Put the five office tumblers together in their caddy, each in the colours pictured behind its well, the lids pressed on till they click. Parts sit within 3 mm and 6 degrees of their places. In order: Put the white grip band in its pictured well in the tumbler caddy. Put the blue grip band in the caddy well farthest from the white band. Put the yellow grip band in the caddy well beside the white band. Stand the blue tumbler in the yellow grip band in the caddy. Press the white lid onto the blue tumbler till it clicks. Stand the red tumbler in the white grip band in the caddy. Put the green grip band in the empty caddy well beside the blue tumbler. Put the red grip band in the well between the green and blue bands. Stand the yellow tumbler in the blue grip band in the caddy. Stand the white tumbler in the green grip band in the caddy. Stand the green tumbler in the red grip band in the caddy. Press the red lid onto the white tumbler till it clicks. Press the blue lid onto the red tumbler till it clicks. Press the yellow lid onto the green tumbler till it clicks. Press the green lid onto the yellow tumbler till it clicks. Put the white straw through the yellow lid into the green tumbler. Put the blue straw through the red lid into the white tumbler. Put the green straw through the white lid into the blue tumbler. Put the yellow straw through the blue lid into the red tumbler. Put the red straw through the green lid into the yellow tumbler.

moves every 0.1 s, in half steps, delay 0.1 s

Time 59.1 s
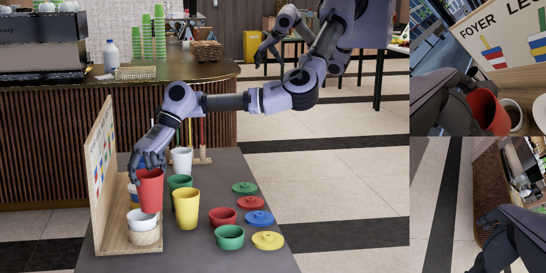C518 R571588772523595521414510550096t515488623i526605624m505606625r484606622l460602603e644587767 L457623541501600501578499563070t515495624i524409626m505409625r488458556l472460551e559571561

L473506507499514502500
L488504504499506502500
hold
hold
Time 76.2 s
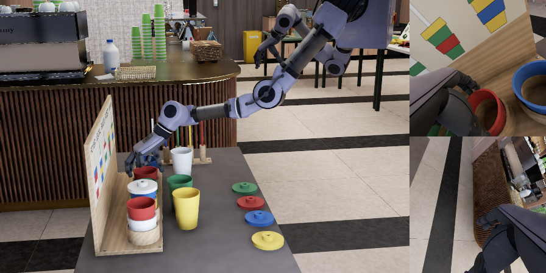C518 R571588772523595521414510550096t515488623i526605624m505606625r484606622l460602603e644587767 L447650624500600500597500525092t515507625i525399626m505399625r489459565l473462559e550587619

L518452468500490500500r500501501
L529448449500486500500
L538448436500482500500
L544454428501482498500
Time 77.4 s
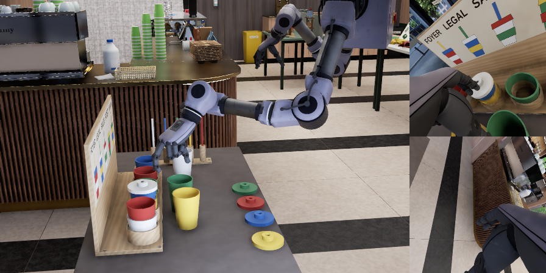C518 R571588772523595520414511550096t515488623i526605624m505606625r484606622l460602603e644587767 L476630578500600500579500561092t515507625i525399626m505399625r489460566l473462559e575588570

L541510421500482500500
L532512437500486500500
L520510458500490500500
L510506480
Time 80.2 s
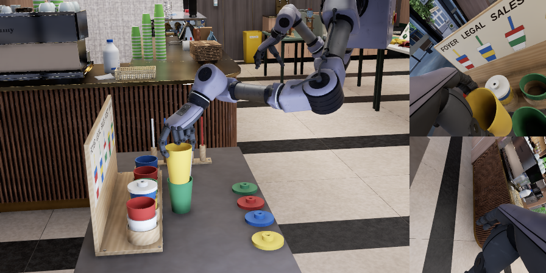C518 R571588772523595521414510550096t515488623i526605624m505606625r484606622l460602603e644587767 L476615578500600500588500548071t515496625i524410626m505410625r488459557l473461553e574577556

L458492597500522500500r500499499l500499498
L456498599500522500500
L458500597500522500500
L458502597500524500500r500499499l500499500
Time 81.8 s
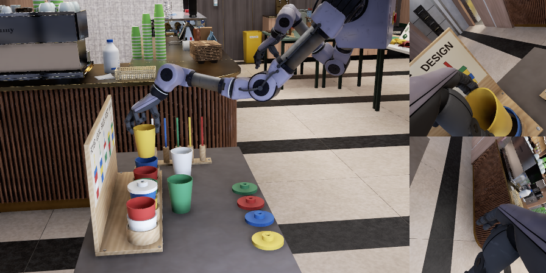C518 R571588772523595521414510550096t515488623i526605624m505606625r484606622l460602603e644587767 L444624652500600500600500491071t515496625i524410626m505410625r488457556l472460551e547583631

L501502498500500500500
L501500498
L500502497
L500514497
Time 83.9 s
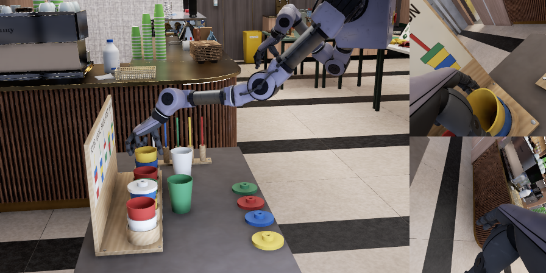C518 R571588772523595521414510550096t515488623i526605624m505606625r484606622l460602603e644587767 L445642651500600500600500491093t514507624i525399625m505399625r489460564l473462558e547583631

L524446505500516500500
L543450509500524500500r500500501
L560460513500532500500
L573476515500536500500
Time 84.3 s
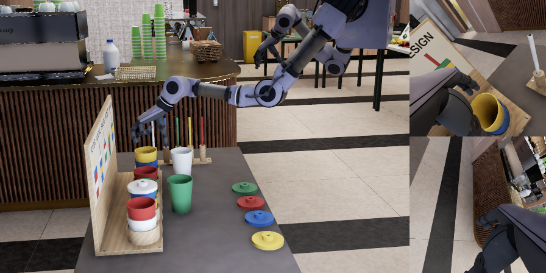C518 R571588772523595521414511550096t515488623i526605624m505606625r484606622l460602603e644587767 L453631653499600500597501474093t514507624i525399625m505399625r489460566l473462559e555590627

L580490515501536498500
L577502516500534497500
L574508516500534497500
L560512513501528498500
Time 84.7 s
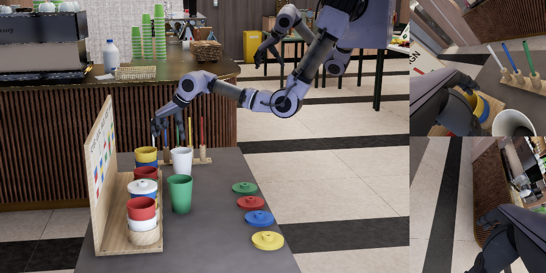C518 R571588772523595520414511550096t515488623i526605624m505606625r484606622l460602603e644587767 L470631656499600499586500450093t514507624i525399625m505399625r489460566l473462559e567597623

L537514507501518498500
L519510504501510498500
hold
hold
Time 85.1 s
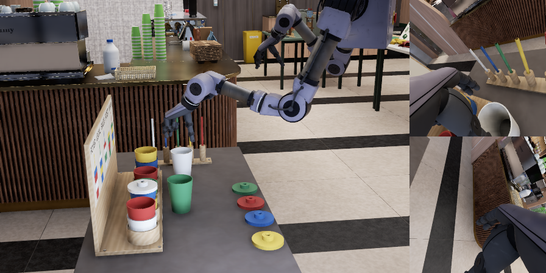C518 R571588772523595521414510550096t515488623i526605624m505606625r484606622l460602603e644587767 L476632657500600500581500442093t514507624i525399625m505399625r489460566l473462559e571598621

hold
L500516497
L503534495
L505548493
L505558493i500502500m500502500
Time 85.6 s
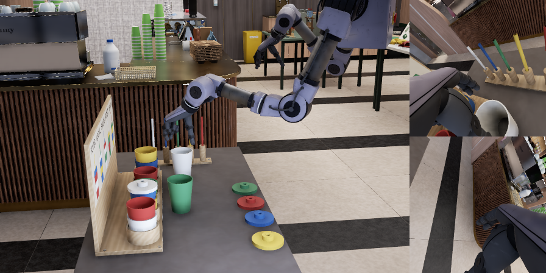C518 R571588772523595521414510550096t515488623i526605624m505606625r484606622l460602603e644587767 L476637657500600500581500442093t514507624i525399625m505399625r489460566l473462559e572599620

L502552497t501496500i500505500m500505500
L501536498t501492500i499508500m500508500
L500520500t500490500i499509500m500510500
Lt500490500i499510500m500511500
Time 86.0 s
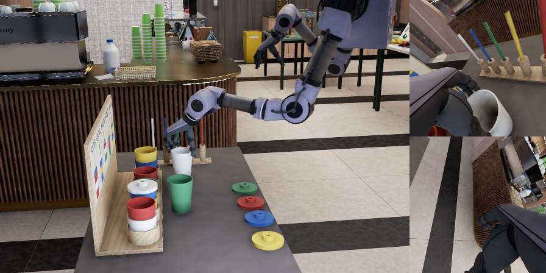C518 R571588772523595521414510550096t515488623i526605624m505606625r484606622l460602603e644587767 L476647656500600500581500442079t515501625i525407626m505406625r489460566l473462559e573599620

Lt500491500i500504500m500505500
Lt500499500i500499500m500501500
L498498499t500495500i500501500m500502499r500500499l500500499
L498484496t500490500i500505500m500505499r500500497l500500497
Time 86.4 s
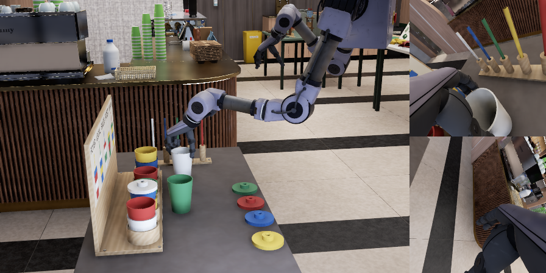C518 R571588772523595521414510550096t515488623i526605624m505606625r484606622l460602603e644587767 L476648656500600500581500442073t515498625i524409625m505410625r489460566l473462559e573599620

L495468489t500489501
L485450470t501488500i499507500m500507500r500500497l500500498
L474436447r500500497l500500498
L467430430m500507500l500500498
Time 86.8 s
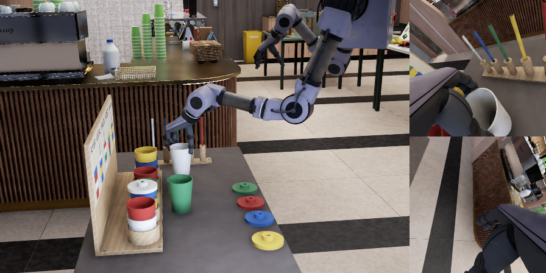C518 R571588772523595521414510550096t515488623i526605624m505606625r484606622l460602603e644587767 L474639651500600500581500442071t515496625i524410625m505411625r489460562l473462556e570598614

L466438424r500500497l500500498
L465444418
L464452416r500499497l500499498
L462460409
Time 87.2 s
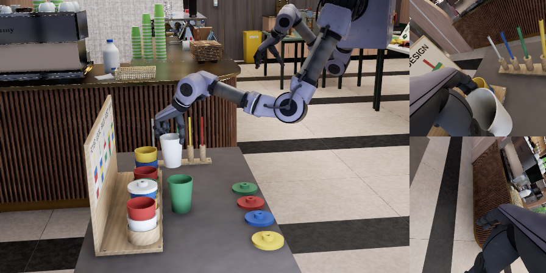C518 R571588772523595520414510550096t515488623i526605624m505606625r484606622l460602603e644587767 L467626634500600500581500442070t515496624i524411625m505411625r489460559l473462554e561593597

L459470407
L459482407r500499499l500499499
L459492407
L456504410
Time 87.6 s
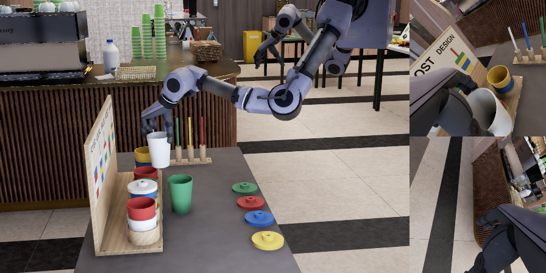C518 R571588772523595520414510550096t515488623i526605624m505606625r484606622l460602603e644587767 L458621614500600500581500442070t515496624i524411625m505411625r488458557l472461552e554583582

L458512418t500488500r500499499l500499499
L465516438
L479512463
L492508484
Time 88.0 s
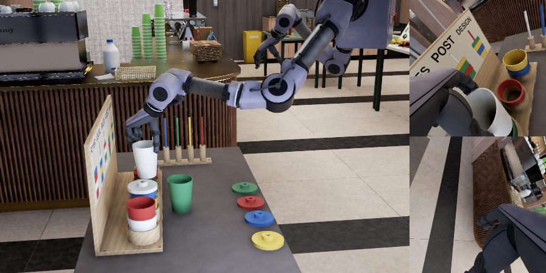C518 R571588772523595521414510550096t515488623i526605624m505606625r484606622l460602603e644587767 L450623598500600500581500442070t515496624i524411625m505411625r488457556l472460551e549577579

hold
hold
hold
L500516500
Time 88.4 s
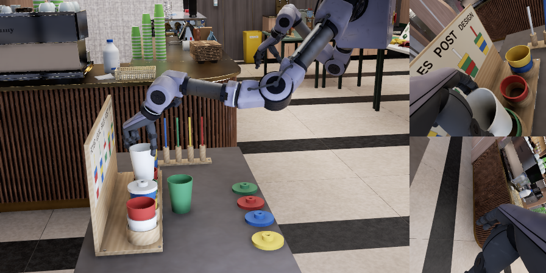C518 R571588772523595521414510550096t515488623i526605624m505606625r484606622l460602603e644587767 L449624597500600500581500442070t515496624i524411625m505411625r488457556l472460551e548577579

L500534500
L500556500
L500570500
L500568500
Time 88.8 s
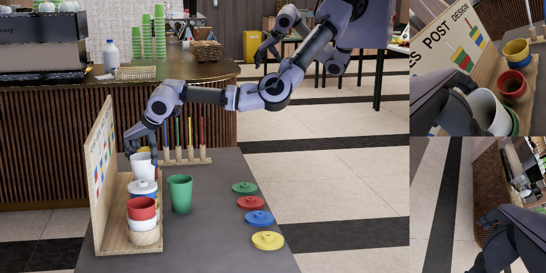C518 R571588772523595521414510550096t515488623i526605624m505606625r484606622l460602603e644587767 L449635596500600500581500442070t515496624i524411625m505411625r488457556l472460551e548578584

L499552502t501491500i500505500m500505499
L500538500t500497500i500502500m500502500
L500526500t500501500i500499500m500499500
L500514500
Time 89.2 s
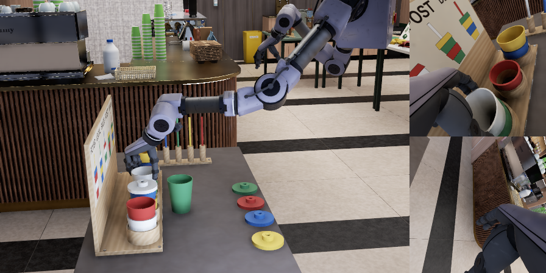C518 R571588772523595521414510550096t515488623i526605624m505606625r484606622l460602603e644587767 L449645597500600500581500442072t515498624i524410625m505410625r488457556l472460551e546579588

Li500499500m500499500
Lt500501500i500499500m500499500
Lt500502500i500497500m500497500
Lt500506500i501493500m500493500r500501503l500501502
Lt500508500i501491500m500491500r500502506l501502505
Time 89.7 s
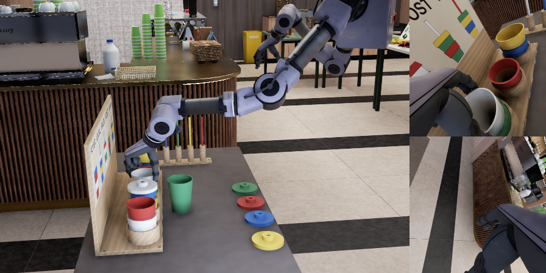C518 R571588772523595521414510550096t515488623i526605624m505606625r484606622l460602603e644587767 L449645597500600500581500442080t514501624i525406625m505406625r488458556l472460551e546579588

Lm500493500r500503507l501503506
L500492500t501503500r500501506l500501505
L500476500r500500504l500500504
L502462497500494500500
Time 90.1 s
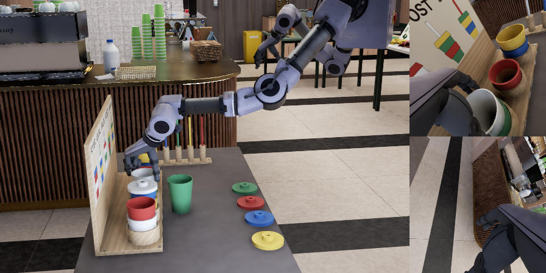C518 R571588772523595521414510550096t515488623i526605624m505606625r484606622l460602603e644587767 L449643597500600500581500442093t515508624i525399625m505400625r489460564l473462558e546579587

L509454494500482500500
L521454495500472500500r500500501
L532462493500466500500
L537470489500464500500
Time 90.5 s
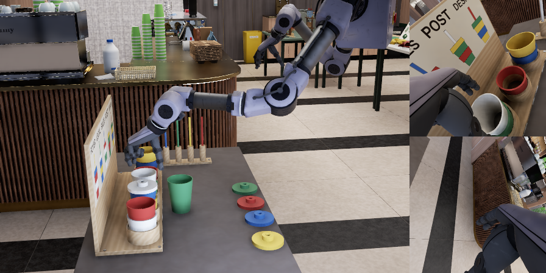C518 R571588772523595520414511550096t515488623i526605624m505606625r484606622l460602603e644587767 L453633595500600500591500459093t515508624i525399625m505399625r489460566l473462559e556582579

L541482490500464500500
L545494488500462500500
L548500488501462498500
L548504488501464498500
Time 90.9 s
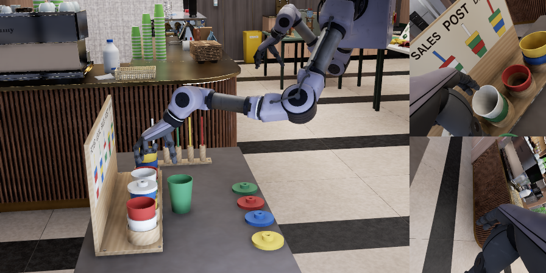C518 R571588772523595520414511550096t515488623i526605624m505606625r484606622l460602603e644587767 L463631593500600500599500486093t515508624i525399625m505399625r489460566l473462559e567585572

L546504486500462500500
L547506489500462500500
L545506488500464500500
L537506489500470500500
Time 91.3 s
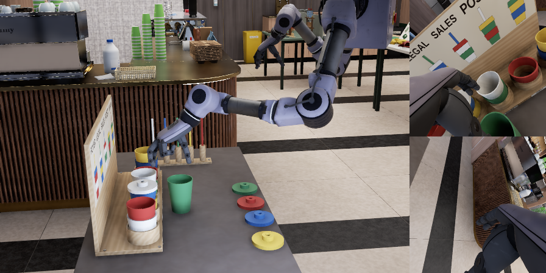C518 R571588772523595521414511550096t515488623i526605624m505606625r484606622l460602603e644587767 L473631590500600500599500514093t515508624i525399625m505399625r489460566l473462559e576588569

L527506493500478500500
L517506497501486498500
hold
hold
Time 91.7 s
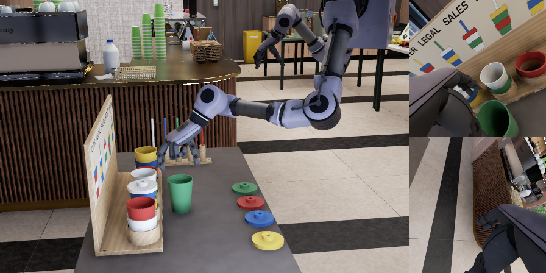C518 R571588772523595521414510550096t515488623i526605624m505606625r484606622l460602603e644587767 L478633589500600500597500526093t515508624i525399625m505399625r489460566l473462559e580589569

hold
hold
L501516498
L501534498
L502550501
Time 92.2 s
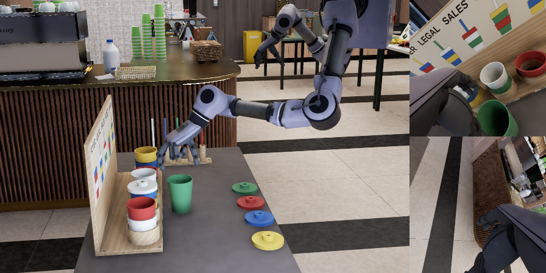C518 R571588772523595521414510550096t515488623i526605624m505606625r484606622l460602603e644587767 L478635589500600500597500526093t515508624i525399625m505399625r489460566l473462559e580590570

L499556502t500497500i500503500m500502500
L500550500t500494500i499506500m500505500
L500538500t500491500i499509500m500508500
L500520500t500490500i499509500m500510500
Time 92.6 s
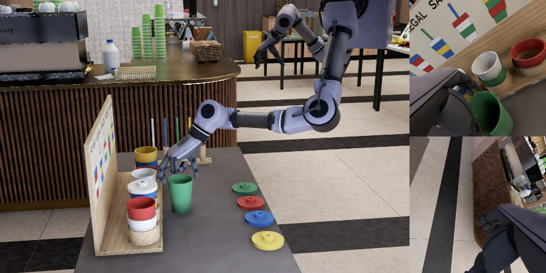C518 R571588772523595521414510550096t515488623i526605624m505606625r484606622l460602603e644587767 L478646589500600500597500526084t515503624i525404625m505403625r489460566l473462559e581593576

Lt500489500i499510500m500511500
Lt500498500i499506500m500505500
Lt500496501i500501501m500500499
L500498500t500490501i500502501m500501500r500500498l500500499
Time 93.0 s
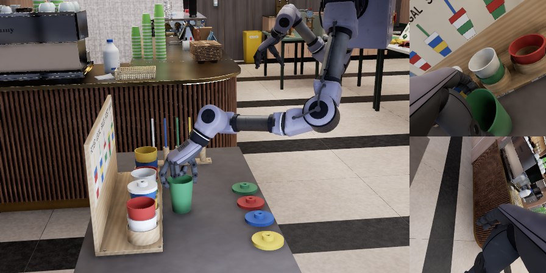C518 R571588772523595521414510550096t515488623i526605624m505606625r484606622l460602603e644587767 L478648589500600500597500526072t515499624i524411625m505411625r489460566l473462559e581593576

L499486502t501484500i500505500m500504500r500500497l500500497
L496468502t501487500i500507500m500506500r500500497
L490442510r500500497l500500498
L484420518r500500497l500500498
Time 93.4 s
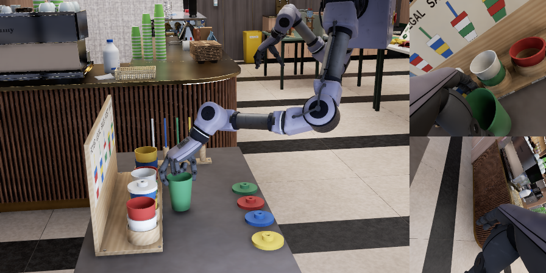C518 R571588772523595521414510550096t515488623i526605624m505606625r484606622l460602603e644587767 L477643590500600500597500526071t515495625i524410625m505409625r489460563l473462557e580592574

L478408524r500500497l500500498
L476406527r500500497l500500498
L469412537
L459424547r500499497l500499498
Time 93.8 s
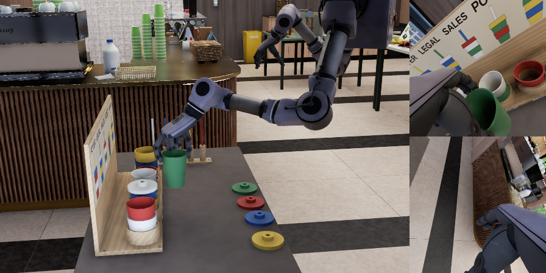C518 R571588772523595521414510550096t515488623i526605624m505606625r484606622l460602603e644587767 L472623595500600500597500526071t515495625i524410625m505409625r489460559l473462554e571590576

L445448559
L438472566
L435494574r500499499l500499498
L435514574
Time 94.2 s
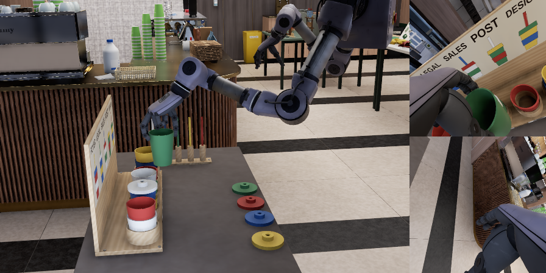C518 R571588772523595521414510550096t515488623i526605624m505606625r484606622l460602603e644587767 L460613608500600500597500526071t515495625i524410625m505409625r488459557l473461553e558591598

L441534569
L451546558
L468544538
L482534522499500502500
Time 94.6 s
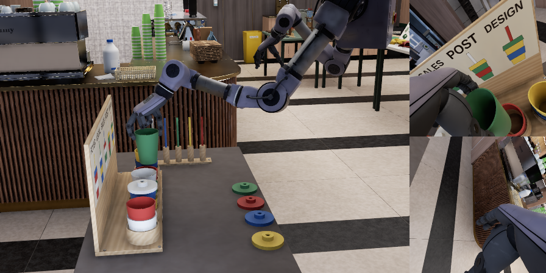C518 R571588772523595521414510550096t515488623i526605624m505606625r484606622l460602603e644587767 L448620623501600500597499526071t515495625i524410625m505409625r488458556l472460551e550587614

L494518508
hold
hold
L500516497
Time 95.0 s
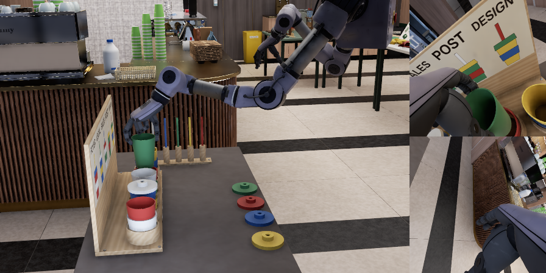C518 R571588772523595521414510550096t515488623i526605624m505606625r484606622l460602603e644587767 L447624624500600500597500526071t515495625i524410625m505409625r488458556l472460551e550587616

L501534498
L502556501
L500570500
L500566500
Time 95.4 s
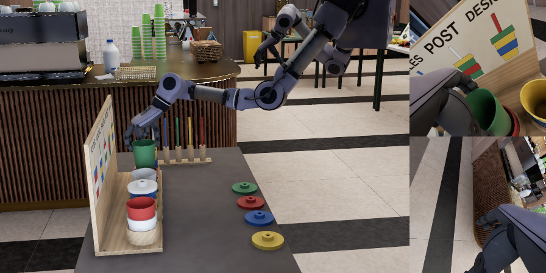C518 R571588772523595521414510550096t515488623i526605624m505606625r484606622l460602603e644587767 L447633624500600500597500526071t515495625i524410625m505409625r488458556l472460551e551588617

L500554500t500492500i500506500m500505500r500499500
L500540500t500497500i500502500m500502500r500499500
L500524500t500501500i500499500m500499500r500501500
L500512500r500501500
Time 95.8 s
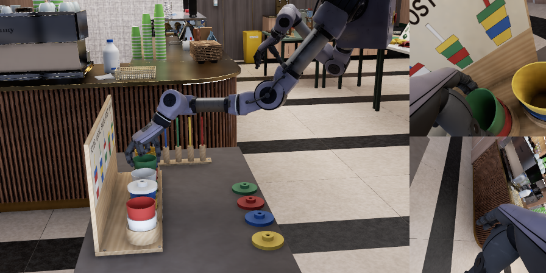C518 R571588772523595521414510550096t515488623i526605624m505606625r484606622l460602603e644587767 L447644624500600500597500526072t515497624i524410625m505409626r488457556l472460551e551588618

L500502500i500499500m500499500
Lt500501500i500499500m500499500
Lt500502500i500497500m500497500
Lt500507500i501493500m500493500r500501503l500501502
Lt500509500i501492500m500492500r500501505l500501504
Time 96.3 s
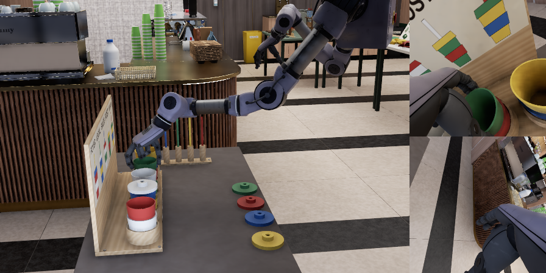C518 R571588772523595521414510550096t515488623i526605624m505606625r484606622l460602603e644587767 L447645624500600500597500526081t515501624i525405625m505405626r488458557l472460551e551588618

Lr500501507l500501504
Lr500501506l500501505
L500490500r500501504l500501504
L500472500i500501500r500500503l500501504
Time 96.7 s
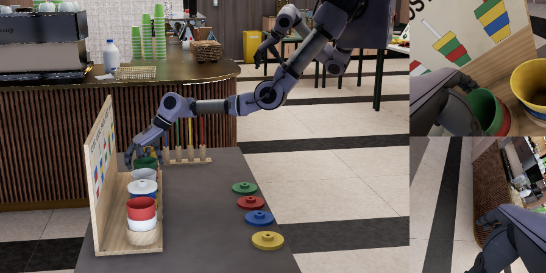C518 R571588772523595521414510550096t515488623i526605624m505606625r484606622l460602603e644587767 L447644624500600500597500526093t515507624i525399625m505399625r489460564l473462557e551588618

L513456492t500496500i500504500m500503500
L533444482t500492500i499507500m500507500r500500501
L560446474t500490500i499509500m500510500
L582454468t500490500i499510500m500511500
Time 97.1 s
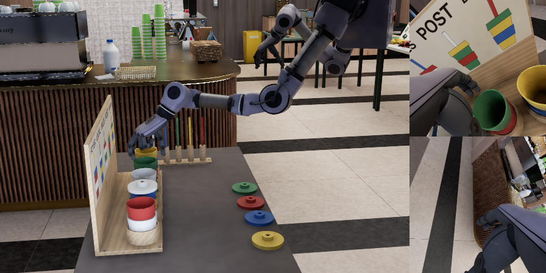C518 R571588772523595520414510550096t515488623i526605624m505606625r484606622l460602603e644587767 L454633621500600500597500526078t515500625i525407625m505406625r489460566l473463560e558592611

L594474464t500490500i499510500m500511500
L603496463t500489500i499511500m500511500
L602516464t500489500i499511500m500510500
L602528467t500498500i500501500m500502500
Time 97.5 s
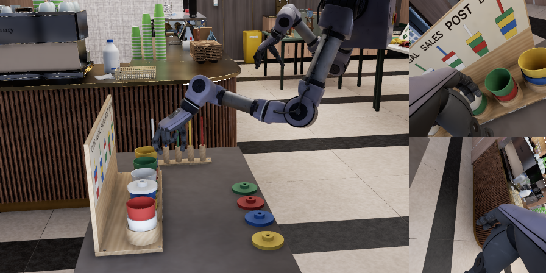C518 R571588772523595520414511550096t515488623i526605624m505606625r484606622l460602603e644587767 L476631613499600499597501526051t515487625i523421626m505420626r489460566l473463560e577599596

L602534467t500494499i500503499m500504499r500500498l500500498
L599536468t500500499i500502500m500503500r500499500l500499500
L598536469t500497500r500500501l500500501
L601536469t500497500i500502500m500502500r500500501l500500501
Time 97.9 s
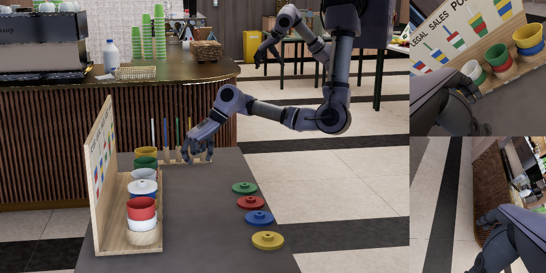C518 R571588772523595520414511550096t515488623i526605624m505606625r484606622l460602603e644587767 L498638606500600500597500526045t515484624i523423625m505424625r489460566l473462559e598599583

L599538468t500499501i500501500m500501500
L599540468
L595540470
L593542473
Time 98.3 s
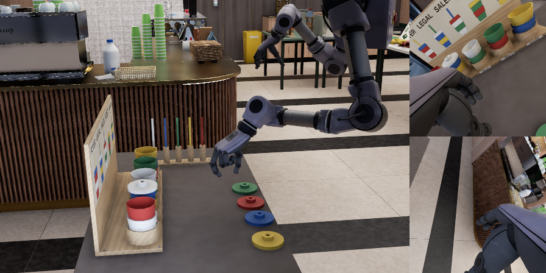C518 R571588772523595520414511550096t515488623i526605624m505606625r484606622l460602603e644587767 L520647599500600499597500526043t515483625i523424625m505425625r489460566l473462560e619593573

L577538479
L549528486
L526516491
L510506497
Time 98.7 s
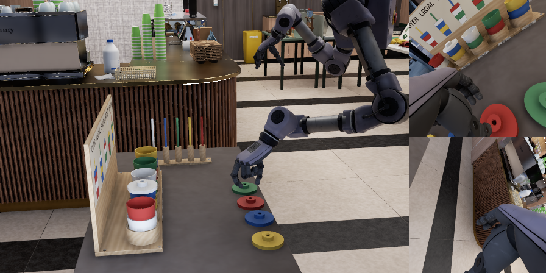C518 R571588772523595521414510550096t515488623i526605624m505606625r484606622l460602603e644587767 L532653596500600500597500526043t515483625i523424625m505425625r489460566l473462560e630588570

hold
hold
L500512500
L502526501
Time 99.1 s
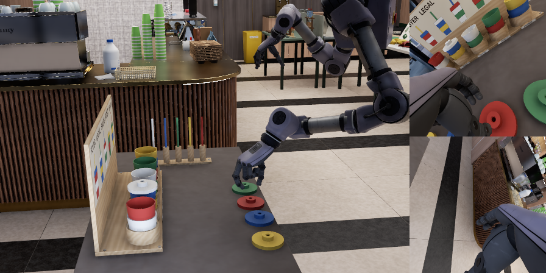C518 R571588772523595521414510550096t515488623i526605624m505606625r484606622l460602603e644587767 L532654595500600500597500526043t515483625i523424625m505425625r489460566l473462560e630588571

L502540504
L502550504t500497500i500502500m500502500
L502544504t500494500i500505500m500505500
L502530501t500491500i499508500m500508500
